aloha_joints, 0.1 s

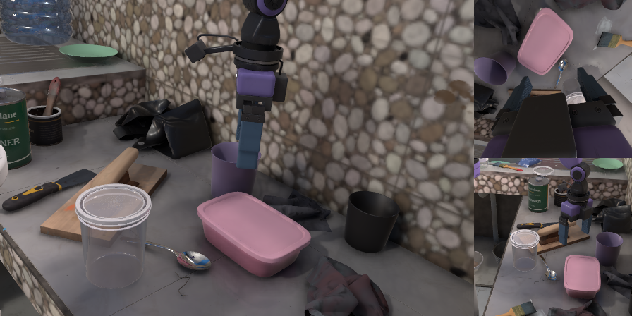R joints -28 94 43 98 0 39 23, 284 -310 209, 0 0 -100, -100 -2 0, 94. Camera -333 -272 474, 91 -4 -42, 1 -99 11
[-0.481, 1.635, 0.742, 1.717, 0.002, 0.680, 0.399, 1.00]

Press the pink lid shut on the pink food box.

done
